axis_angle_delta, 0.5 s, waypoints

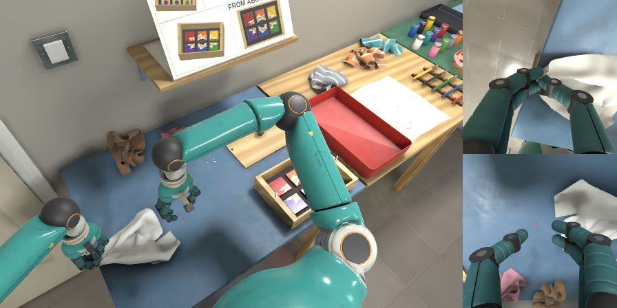R 431 0 117, -1 -1 -100, -1 100 -1, 33, tips 0 -25 145, 12 24 146, -12 25 147. L 465 241 46, 0 1 -100, 30 -96 -1, 0, tips 0 6 145, 12 -3 146, -12 -5 147. Base. Camera 33 137 862, 50 -38 -78, -56 -82 3

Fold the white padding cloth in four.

right position: -0.2 1.6 -0.3; rotation: 0.93 -0.27 0.26 0.5; gripper: 3.4; thumb: 0.0 0.0 0.0; index: 0.0 0.0 0.0; middle: 0.0 0.0 0.0
left gripper: 0.0; thumb: 0.0 -2.2 -1.4; index: 0.0 1.7 -0.9; middle: 0.0 1.7 -0.9
